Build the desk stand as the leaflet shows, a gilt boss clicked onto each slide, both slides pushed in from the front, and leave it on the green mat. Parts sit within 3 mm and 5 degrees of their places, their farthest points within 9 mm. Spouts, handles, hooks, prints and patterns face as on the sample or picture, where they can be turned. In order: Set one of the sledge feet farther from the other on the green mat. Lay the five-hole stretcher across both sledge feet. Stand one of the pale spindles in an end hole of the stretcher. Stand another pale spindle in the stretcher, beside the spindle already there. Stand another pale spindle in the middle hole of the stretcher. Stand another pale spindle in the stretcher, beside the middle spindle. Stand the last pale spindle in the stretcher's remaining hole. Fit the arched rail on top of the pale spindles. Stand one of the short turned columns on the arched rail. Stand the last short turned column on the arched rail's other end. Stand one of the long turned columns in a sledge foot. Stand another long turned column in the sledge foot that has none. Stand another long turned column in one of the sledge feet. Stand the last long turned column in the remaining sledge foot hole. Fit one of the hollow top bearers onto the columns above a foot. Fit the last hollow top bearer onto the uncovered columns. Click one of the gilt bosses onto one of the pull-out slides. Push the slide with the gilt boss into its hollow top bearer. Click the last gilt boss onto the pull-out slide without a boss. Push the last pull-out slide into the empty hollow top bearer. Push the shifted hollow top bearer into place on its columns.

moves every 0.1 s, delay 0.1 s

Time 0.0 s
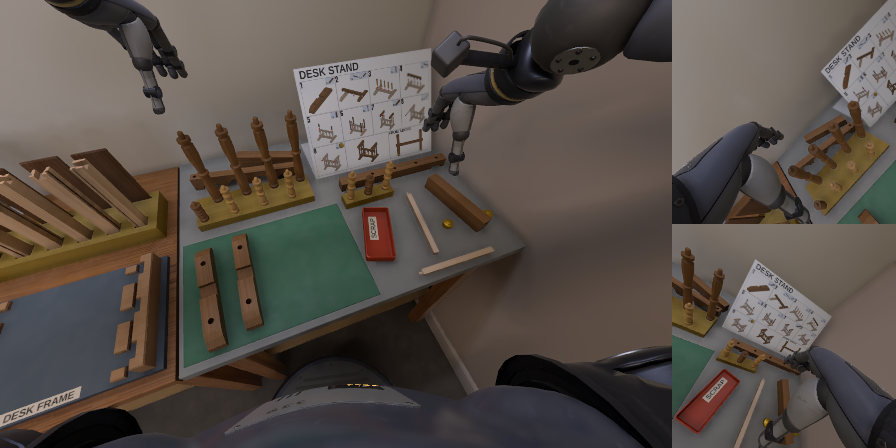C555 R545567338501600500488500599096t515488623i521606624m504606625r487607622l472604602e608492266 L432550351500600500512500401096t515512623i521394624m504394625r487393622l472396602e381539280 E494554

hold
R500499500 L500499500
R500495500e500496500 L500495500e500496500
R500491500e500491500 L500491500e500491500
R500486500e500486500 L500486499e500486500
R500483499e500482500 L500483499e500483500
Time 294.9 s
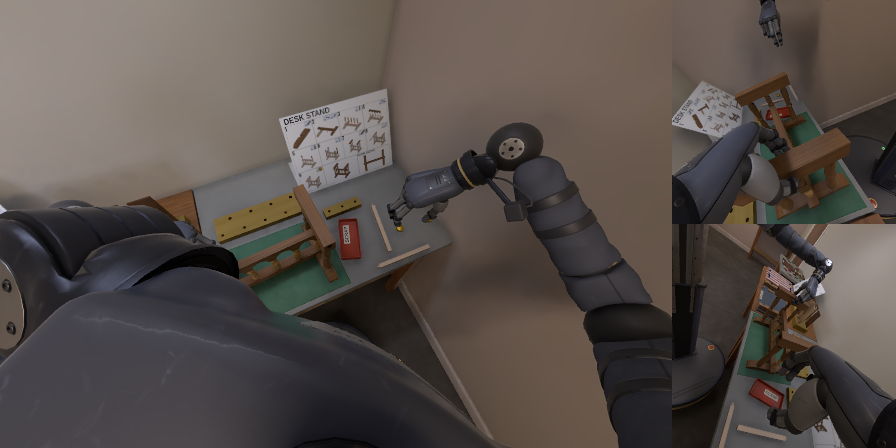C562 R543620315498600500400498494047t515516624i523578625m506578625r490540566l479539559e605596256 L420637294515596475412502453034t516476624i524427625m507428626r490457556l478458551e401599221 E527562

L501483501i500497500r500502507l501502506
L505477507r500500504l500501503
L508474515r500500504l501502503
L512474524r500500502l501501503
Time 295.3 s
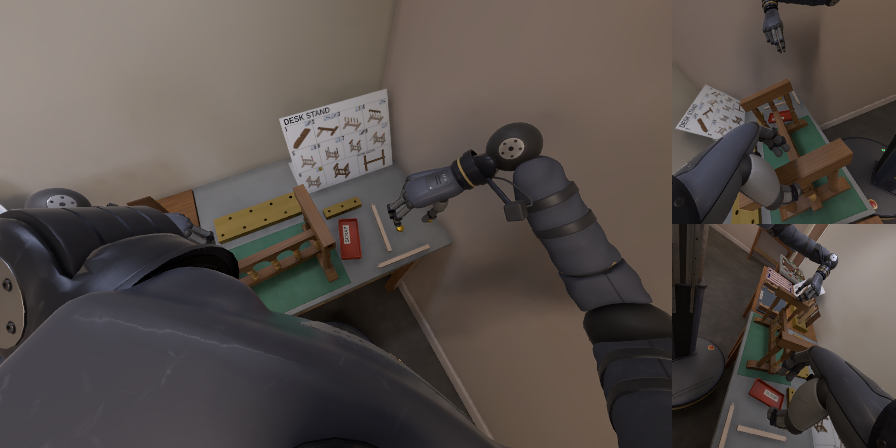C562 R543620315498600500400498494047t515516624i523578625m506578625r490540566l479539559e605596256 L422629297515596475411502454047t515484624i524422625m506422626r490459562l478460556e399597223 E527562

L514476528r500500502
L512482524r500500502
L508489516r500501501
L504494507r500501501
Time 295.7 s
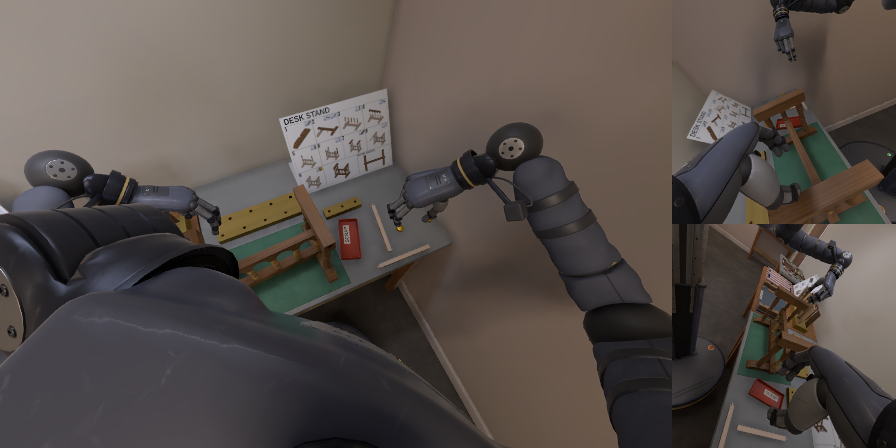C562 R543620315498600500400498494047t515516624i523578625m506578625r490540566l479539559e605596256 L426620306515596474411501454048t515485624i524422625m506422626r490459565l479461559e392597234 E527562

Ll500500501
R500500499
hold
B500500499
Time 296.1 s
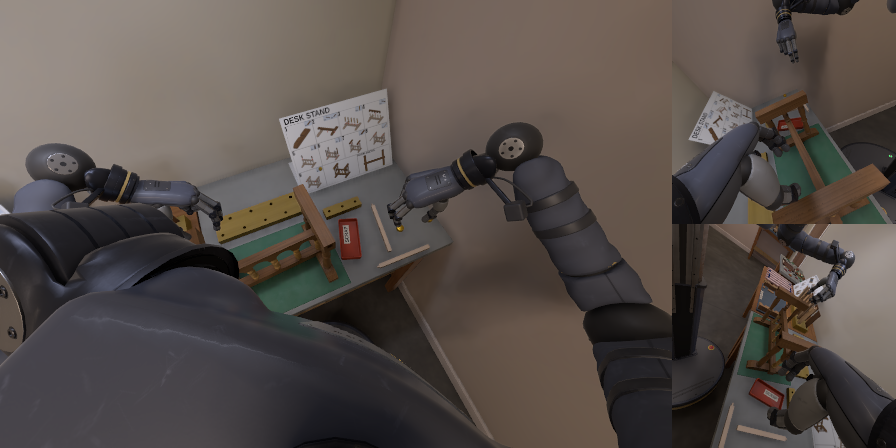C562 R543620315498600500400498494047t515516624i523578625m506578625r490540566l479539559e605596256 L427619308515596475411502454048t515485624i524422625m506422626r490460566l479461560e391597237 E527562

B500500490
B500500474
L502500500 B500500455
R503500499 B500500442
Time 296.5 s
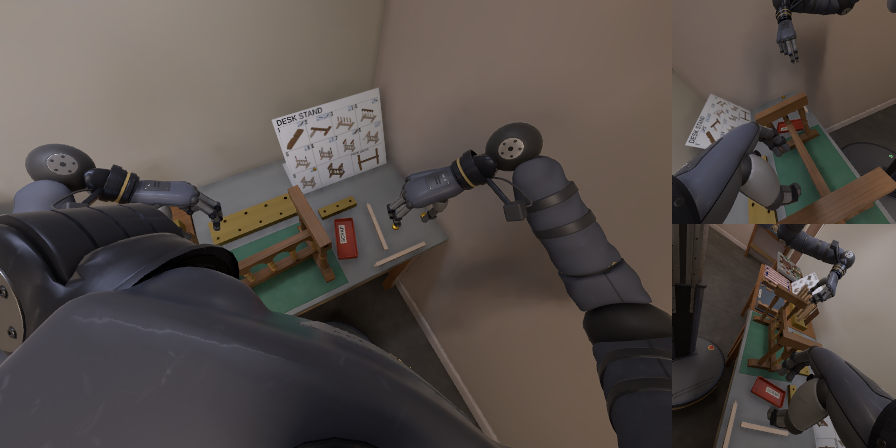C562 R543620315498600500400498494047t515516624i523578625m506578625r490540566l479539559e605596258 L427620308515596475411502453048t515485624i524423625m506422626r490460566l479461560e391597235 E527562

B500500436
B500500437
B500500443
B500500456
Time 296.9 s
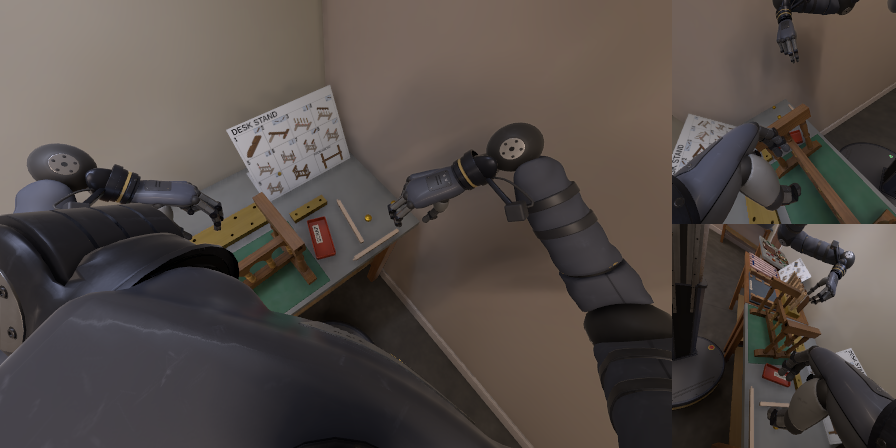C562 R543620315498600500400498494047t515516624i523578625m506578625r490540566l479539559e604596258 L427619308515596475411502454048t515485624i524423625m506422626r490460566l479461560e390597235 E527562

B500500474
R498500500
L498500499
hold
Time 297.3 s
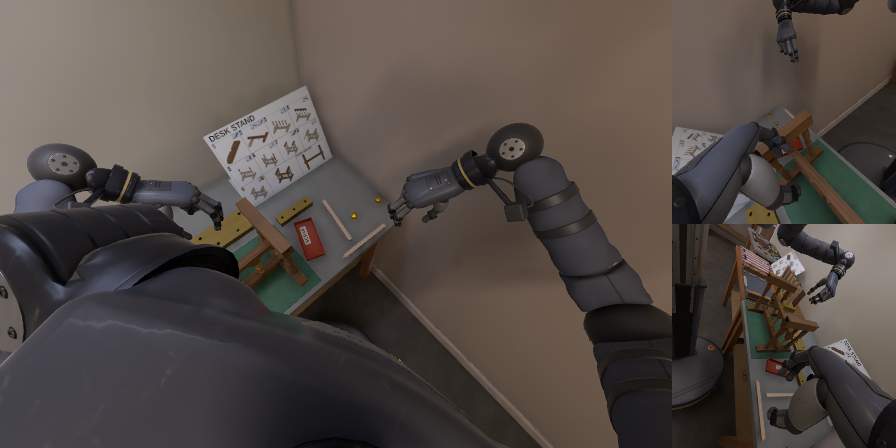C562 R543620315498600500400498494047t515516624i523578625m506578625r490540566l479539559e605596256 L427619308515596475411502454048t515485624i524423625m506422626r490460566l479461560e390597237 E527562

hold
hold
L501500500
hold
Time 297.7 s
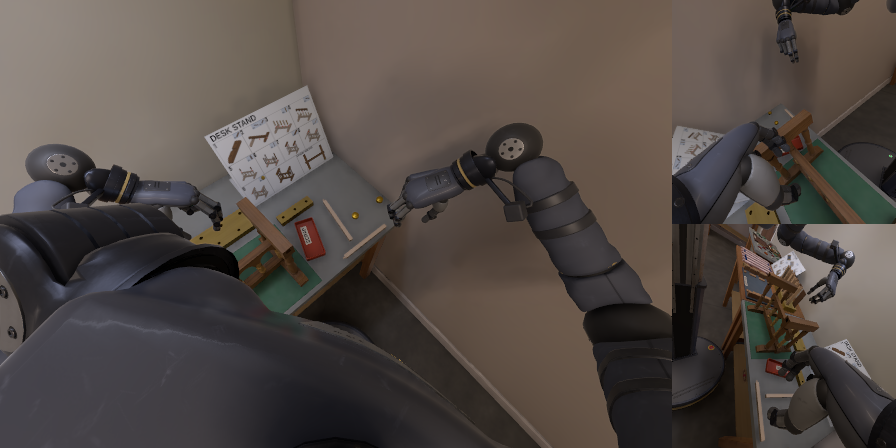C562 R543620315498600500400498494047t515516624i523578625m506578625r490540566l479539559e605596256 L427620308515596475411502454048t515485624i524423625m506422626r490460566l479461560e391597237 E527562

hold
E501500
E515500
E541499
E571498
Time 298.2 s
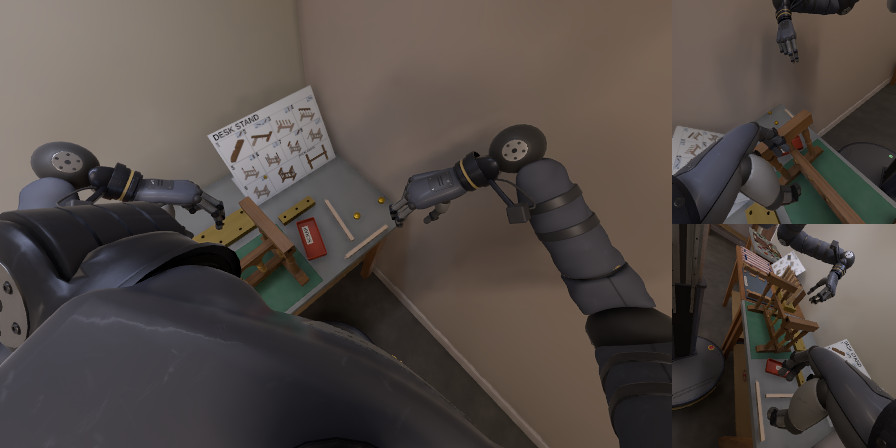C562 R547620313498600500400498499047t515516624i523578625m506578625r490540566l479539559e606596250 L431620312514596474409502458048t515485624i524423625m506422626r490460566l479461560e391597243 E530562

E590497
E589498
E565498
hold
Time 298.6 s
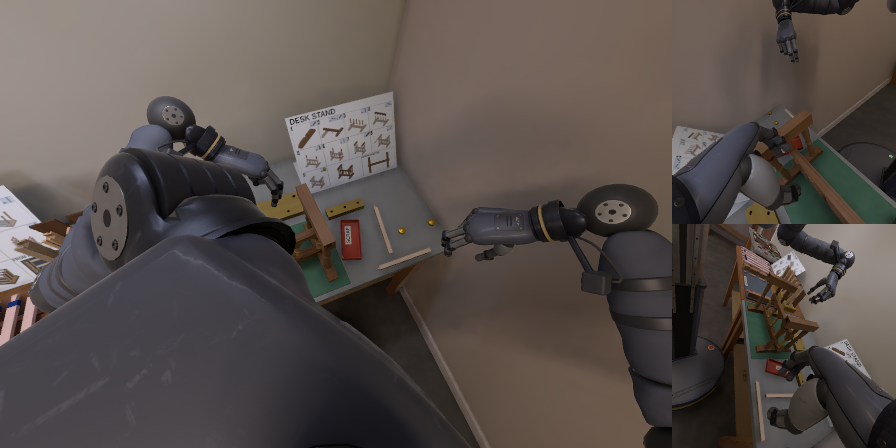C562 R570620294498600501405498531047t515516624i523578625m506578625r490540566l479539559e606596216 L460620329505596471401502489048t515485624i524423625m506422626r490460566l479461560e400597277 E549561

hold
hold
hold
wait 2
L501499503499498500500t500498500i500502500m500502500
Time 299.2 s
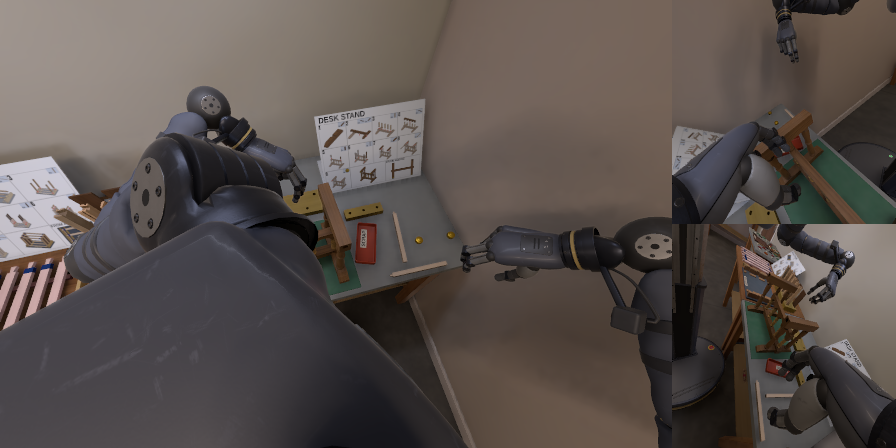C561 R575620287498600501408498539047t515516624i523578625m506578625r490540566l479539559e605596207 L468620332502596471400502498048t515485624i524423625m506422626r490460566l479461560e404597285 E554561

L502497508498495500500t500496500m500503499
L506495515497490500500t501483497i499508499m500509498r500500498l500499498
L509494520496486500500t500497500i500501500m500502500r499500500l500499500
L514492522495483501500t501487498i500508499m500507499r500500499l500499499
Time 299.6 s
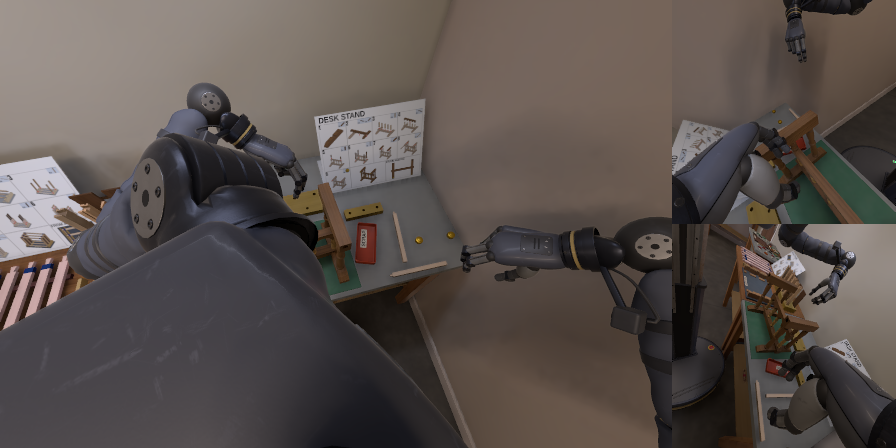C561 R575620288498600501408498539047t515516624i523578625m506578625r490540566l479539559e605596207 L470619336505595468401502490038t515479624i523426625m506426625r490460565l479461559e405598288 E554561

L519491522494482501500t499506501i501499500m500498501r500500501l500500501
L524491520494482502500
L529491517495482503500m500497501
L534492515496482503500
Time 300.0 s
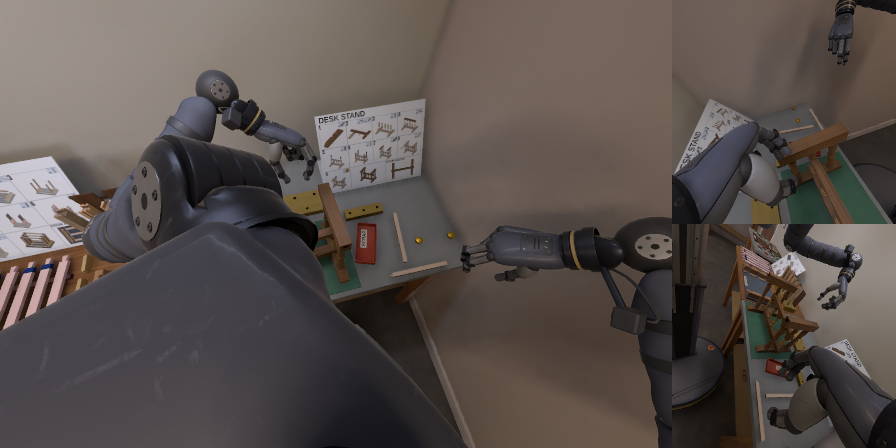C561 R575620287498600501408498539047t515516624i523578625m506578625r490540566l479539559e605596207 L477615345512592462406498465034t515477624i524428625m506427625r490460566l478461559e406598296 E554561

L538492513496482504500
L543493510496482504500
L547494508496482505500
L551497506497482505500
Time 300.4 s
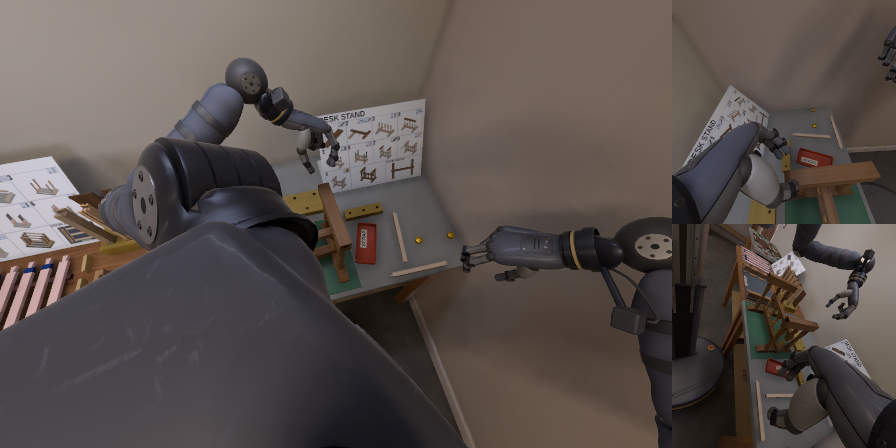C561 R575620287498600501408498539047t515516624i523578625m506578625r490540566l479539559e605596207 L494612351517590460419490443038t515480624i524427625m506427626r490460566l478461560e409596309 E554561

L553498503497482506500
L551501500498484506500
L548503499499486505500
L542504498500488504500
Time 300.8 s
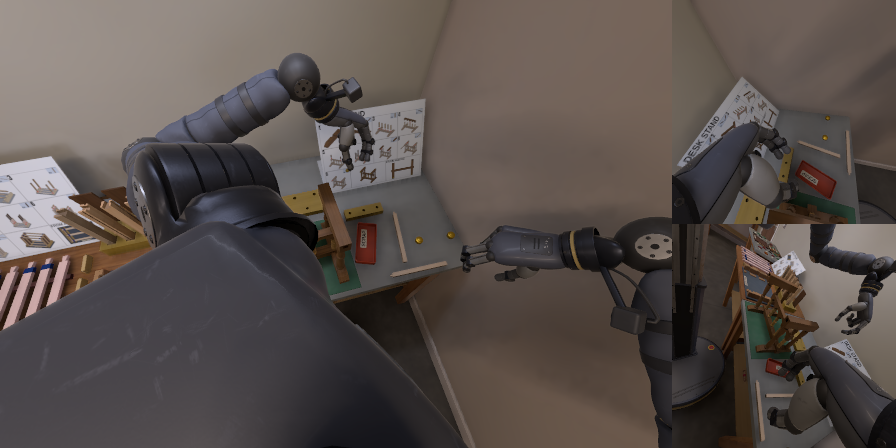C561 R575620287498600501408498539047t515516624i523578625m506578625r490540566l479539559e605596207 L515611352518590460437480425038t515480624i524427625m506427626r490460566l478461560e417586330 E554561

L533505498500490503500
L526506499500491503500
L524506498500491503500e533522511
L531509497500490504500e546545505
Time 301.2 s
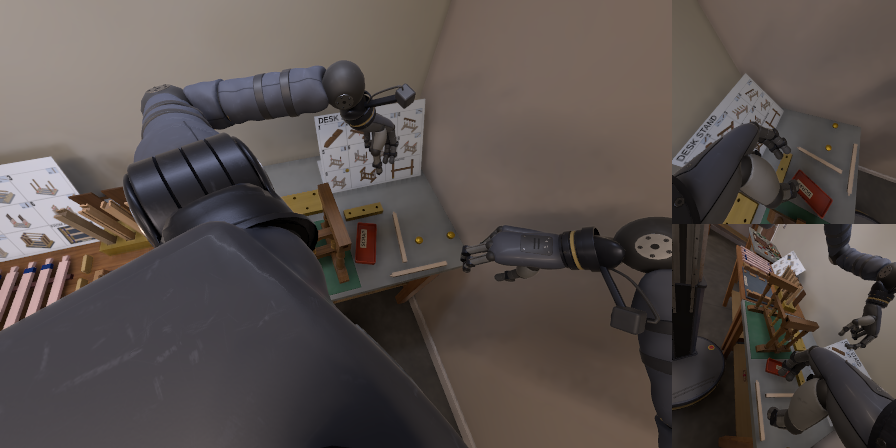C561 R575620287498600501408498539047t515516624i523578625m506578625r490540566l479539559e604596207 L530613352519591463450477417038t515480624i524427625m506427626r490460566l478461560e428575346 E554561

L542515494501489505500e563549503
L549521493502487507500e570540502
L550525492503486507500e569532497
L547530490504486507500e563528491
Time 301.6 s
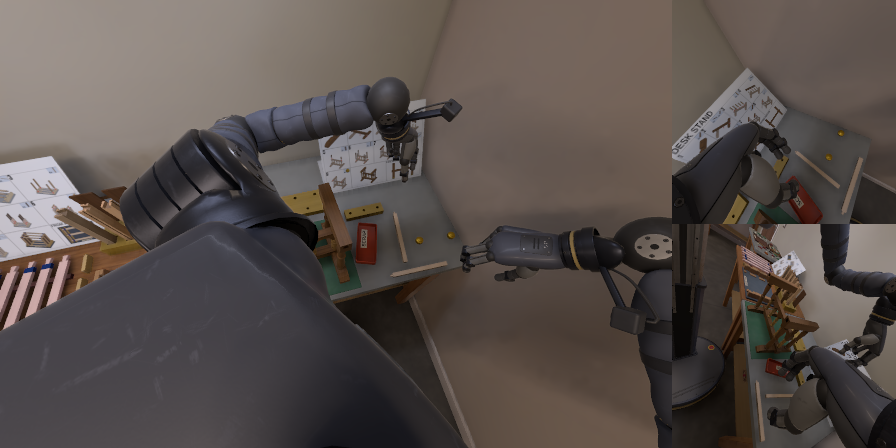C561 R575620287498600501408498539047t515516624i523578625m506578625r490540566l479539559e605596206 L547620350518593467466474409038t515480624i524427625m506427626r490460566l478461560e452593348 E554561

L541534489504487507500
L535539490505487506500
L531543491506487506500
L527547492506488506500
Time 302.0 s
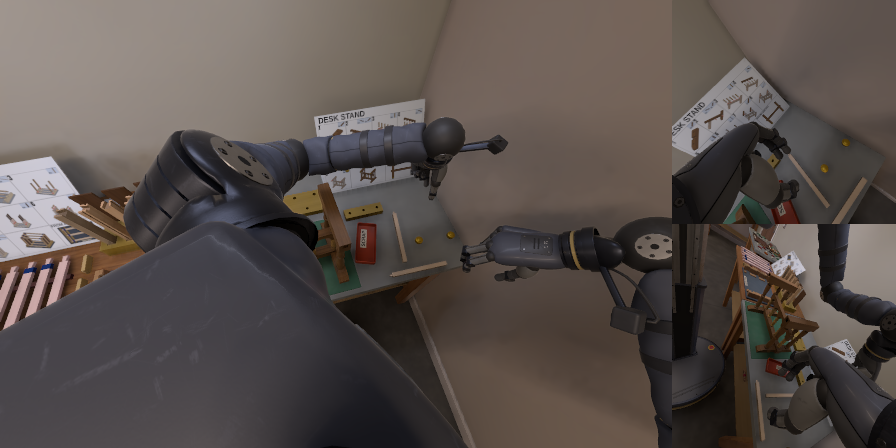C561 R575620287498600501408498539047t515516624i523578625m506578625r490540566l479539559e604596207 L564634347514596475488477403038t515480624i524427625m506427626r490460566l478461560e476604343 E554561

L522550492506489506500
L517552493507490505500e526513478
L512553493507490505500e523511478
L507554494506490504500e521511476
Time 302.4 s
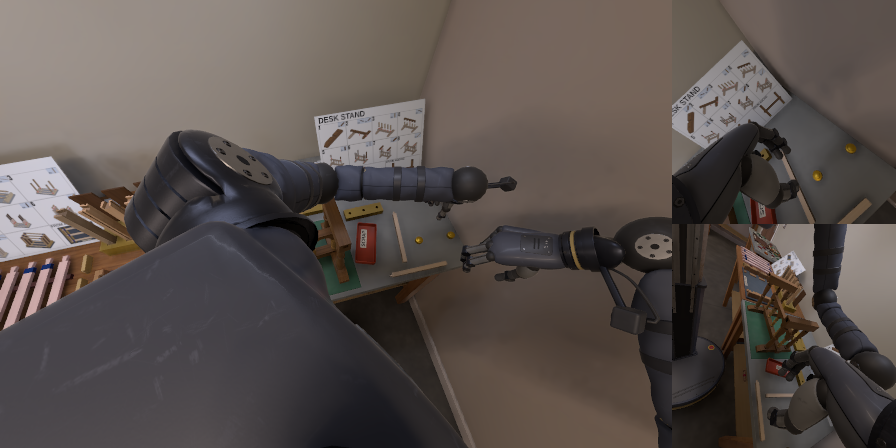C561 R575620287498600501408498539047t515516624i523578625m506578625r490540566l479539559e604596207 L574655344508599486506486401038t515480624i524427625m506427626r490460566l478461560e491610333 E554561

L503554495506491504500e519511475
L500553495507492504500e518510475
L498552496507493504500e519508475
L497543497505494503500e517505478
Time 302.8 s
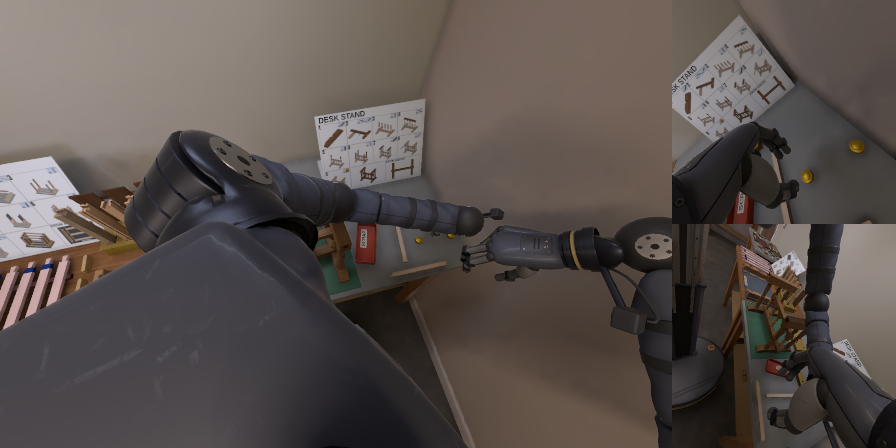C561 R575620287498600501408498539047t515516624i523578625m506578625r490540566l479539559e605596207 L576678342503600496519496402038t515480624i524427625m506427626r490460566l478461560e500614322 E554561

L497529498503496502500
L498516499502498501500
L498506500501499500500
L499501500
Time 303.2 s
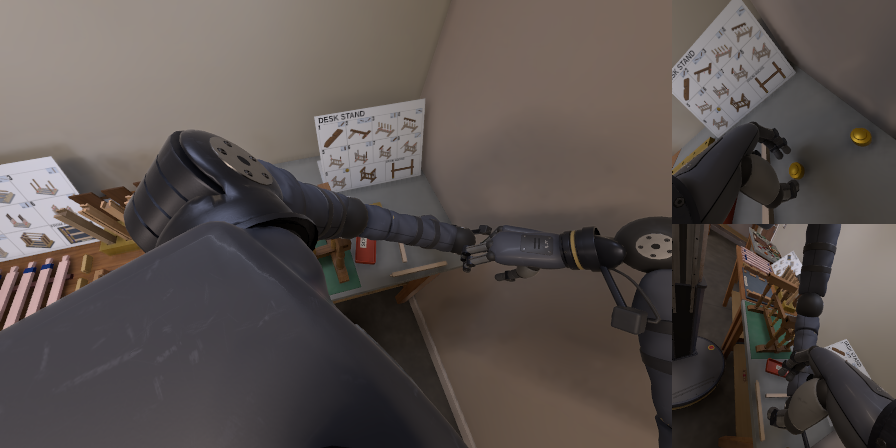C561 R575620288498600501408498539047t515516624i523578625m506578625r490540566l479539559e604596207 L575691342499600502526502403038t515480624i524427625m506427626r490460566l478461560e506616315 E554561

hold
hold
L500502500
L499504501
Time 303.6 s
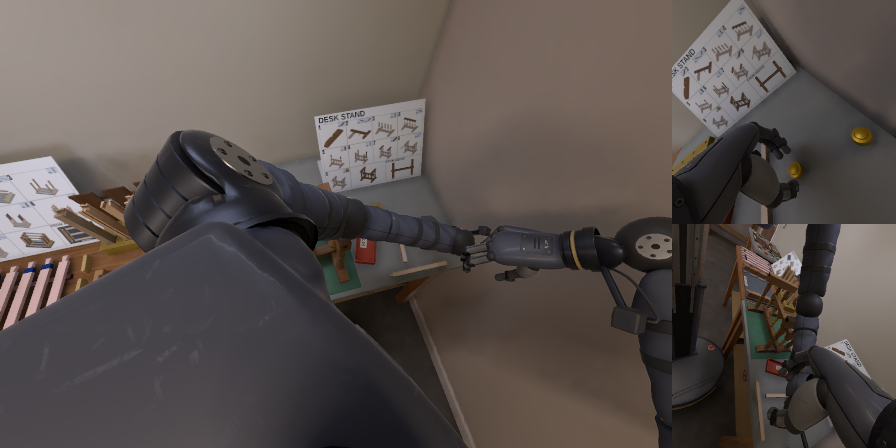C561 R575620287498600501408498539047t515516624i523578625m506578625r490540566l479539559e605596207 L575692342499600502526502403038t515480624i524427625m506427626r490460566l478461560e506616315 E554561

L498507501
L498511501
L499513501
L500512500
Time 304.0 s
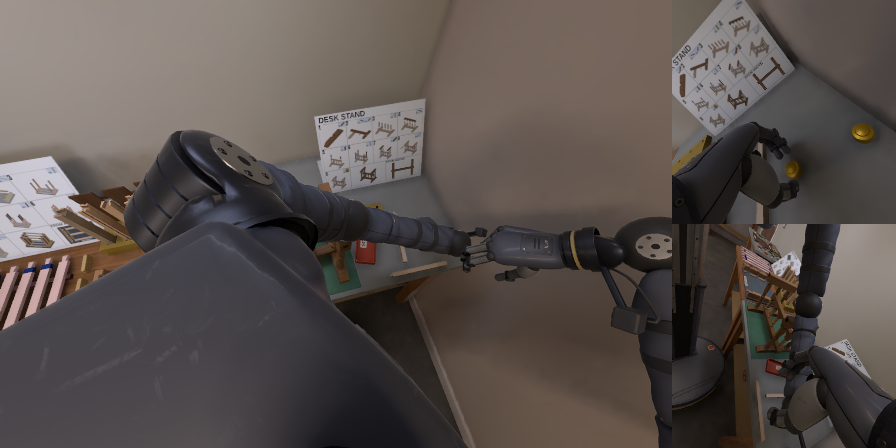C561 R575620287498600501408498539047t515516624i523578625m506578625r490540566l479539559e605596207 L575696342499600502526502403038t515480624i524427625m506427626r490460566l478461560e507616314 E554561

L500508500
L500505500
hold
L499502500
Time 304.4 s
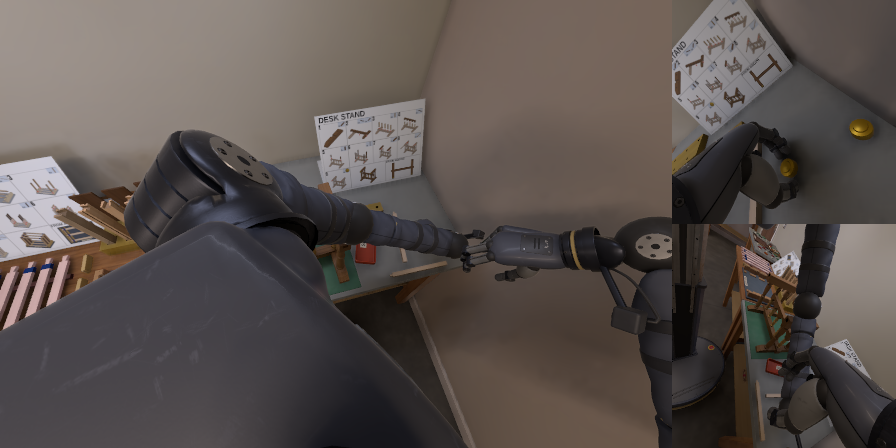C561 R575620288498600501408498539047t515516624i523578625m506578625r490540566l479539559e605596207 L575698342500600502526502403038t514480624i524427625m506427626r490460566l478461560e508616312 E554561

hold
Lt501495501i500504501m500505500
hold
Lt501495500i500505500m500506500
Lt501493500i500507500m500506500
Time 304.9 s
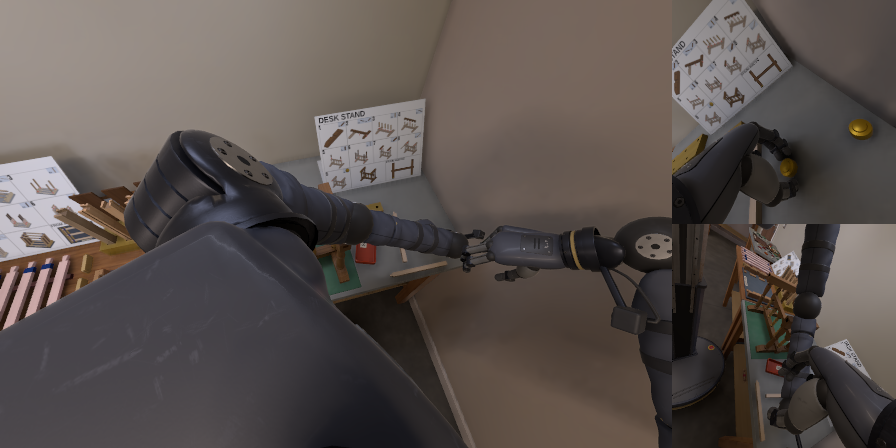C561 R575620288498600501408498539047t515516624i523578625m506578625r490540566l479539559e605596207 L575698342500600502526501403033t514478625i524430626m506430626r490460566l478461560e508616313 E554561

Lt501493500i500506500m500506500
Lt501493500i500506500m500506500
Lt501492499i500507499m500506499
Lt501496499i500507499m500501499
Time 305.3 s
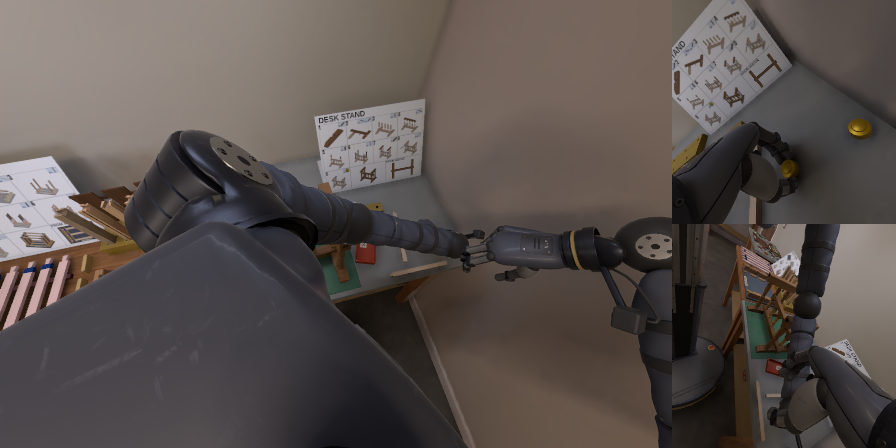C561 R575620288498600501408498539047t515516624i523578625m506578625r490540566l479539559e605596207 L575698342500600501526501403023t514475625i524437626m506437626r490460566l478461560e508616313 E554561

Lt501492498i499502499m500502499
Lt502486497i498503499m500504498r500500498l501500498
Lt503480495i498505498m500507497r500500497
Lt502480495i499507498r500500497l501500497
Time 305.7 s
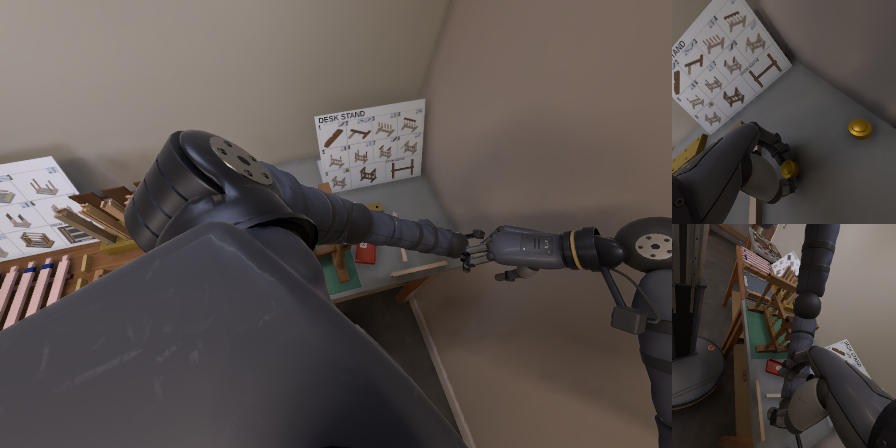C561 R575620288498600501408498539047t515516624i523578625m506578625r490540566l479539559e605596207 L575698342500600501526501403021t514475625i524439626m506438625r490460565l479461559e508616313 E554561

Lm499507497r500500497
Lt502482495r500500497l501500498
Lr500500497l500500498
hold
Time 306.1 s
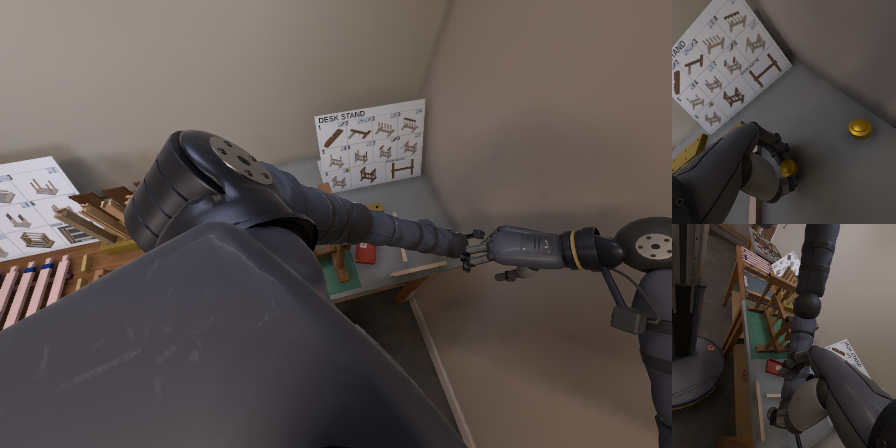C561 R575620288498600501408498539047t515516624i523578625m506578625r490540566l479539559e605596207 L575698342500600501526501403019t514473625i524439626m506439625r490460561l479461556e508616313 E554561

Li498508497r500499497l500500498
L498501501
L498497501r500499498l500499498
L498490503
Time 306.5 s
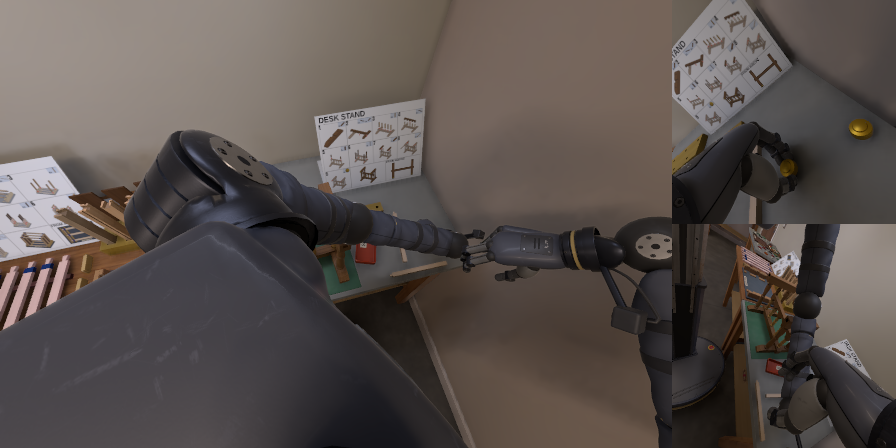C561 R575620288498600501408498539047t515516624i523578625m506578625r490540566l479539559e605596207 L575698342500600502526502403019t514473625i524438625m506439625r490459558l479461553e508616312 E554561

L499480506t501483496r499499498l500499498
L496471513
L493465523
L491463531r500498499l500499499e483490529
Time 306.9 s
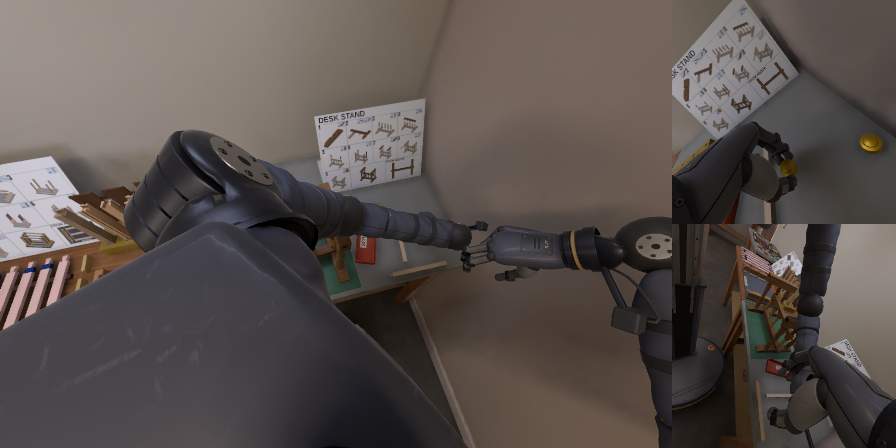C561 R575620288498600501408498539047t515516624i523578625m506578625r490540566l479539559e605596207 L573689346499600502526502403019t514473625i524439625m506439625r490458556l478459551e504616317 E554561

L491461535
L490461536
L490460536
L490460536
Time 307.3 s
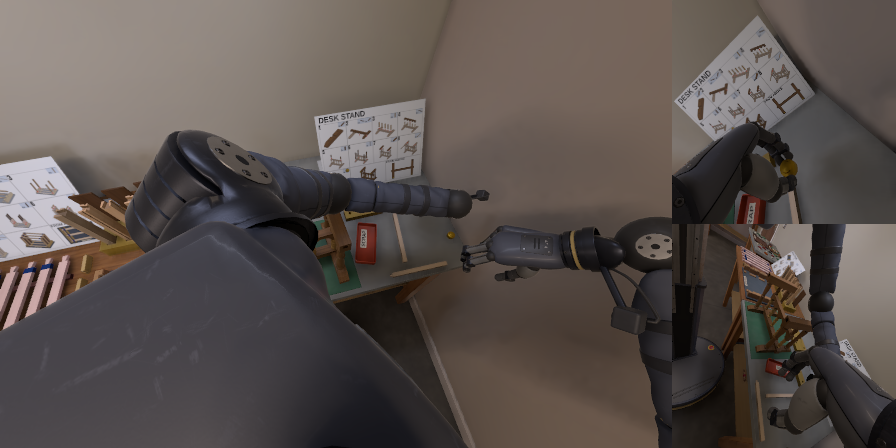C561 R575620287498600501408498539047t515516624i523578625m506578625r490540566l479539559e605596206 L569672361500600502526502403019t514473625i524439625m506439625r490457555l478458551e497611328 E554561

L490460536
L490462535
L490464533e491482521
L492469528e493483518
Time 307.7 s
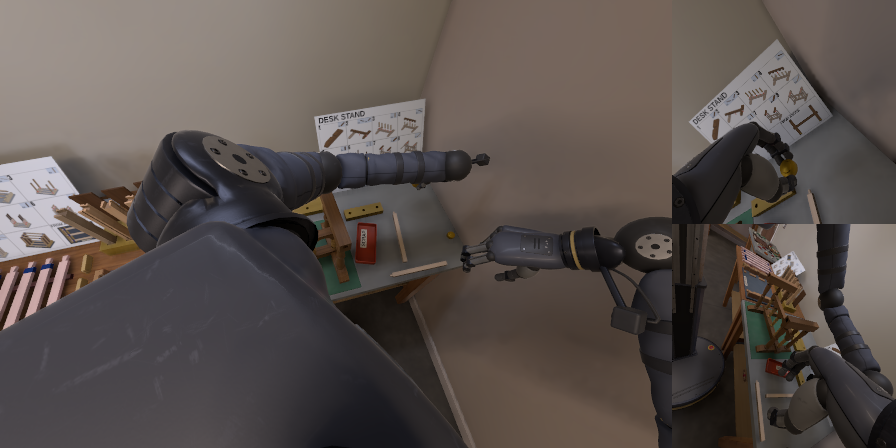C561 R575620287498600501408498539047t515516624i523578625m506578625r490540566l479539559e605596207 L565656376500600502526502403019t514473625i524439625m506439625r490457555l478458550e492605338 E554561

L494478520
L497489510
L499495503
L500499500
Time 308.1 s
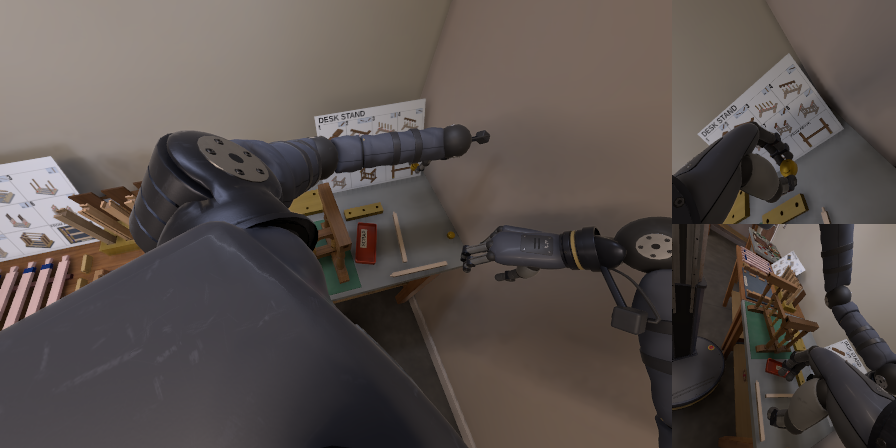C561 R575620287498600501408498539047t515516624i523578625m506578625r490540566l479539559e605596207 L563648383499600502526502403019t514473625i524439625m506439625r490457555l478458550e489600343 E554561

hold
Lt500483496m500507498
B500500504
L500500500 B500500516
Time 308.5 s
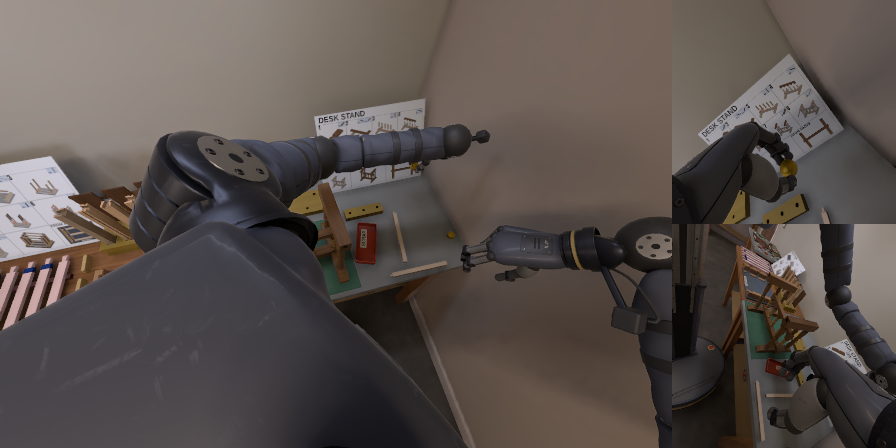C561 R575620287498600501408498539047t515516624i523578625m506578625r490540566l479539559e605596207 L563648383499600502526502403019t513472625i524439625m506438626r490457555l478458550e489600343 E554561

B500500532
L498500502 B500500548
R498500502 B500500560
R497500502 L497501502t503484495m500508497 B500500568
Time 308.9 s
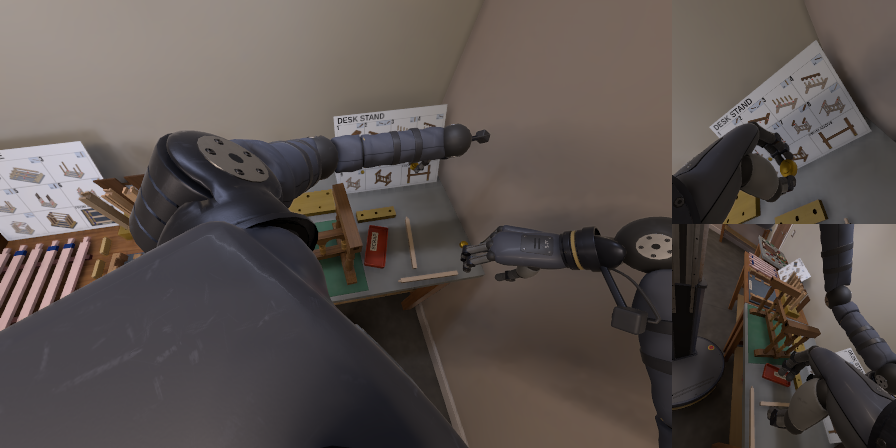C561 R575620288498600501408498539047t515516624i523578625m506578625r490540566l479539559e604596204 L562648384499600502526502403019t512472625i524439625m506438626r490457555l478458550e492600344 E554561

B500500570
L499499499 B500500568
B500500562
B500500551
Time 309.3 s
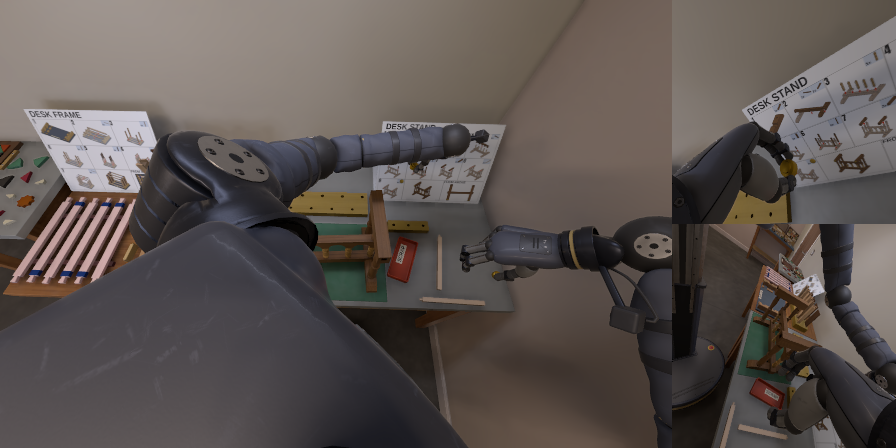C561 R575620288498600501408498539047t515516624i523578625m506578625r490540566l479539559e604596204 L562648383499600502526502403019t513472625i524439625m506438626r490457555l478458550e492600343 E554561

L501500499 B500500536
B500500520
R502500499 L502499498
R502500498 L503499498
